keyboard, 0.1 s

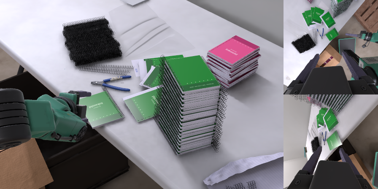R -163 820 964, 23 59 77, -14 81 -58, 60. L -195 490 1138, 0 100 0, -8 0 -100, 80. Camera 958, -1 63 78, 100 1 0

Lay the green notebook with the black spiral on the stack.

R> a3 f21 w7 i4 l1
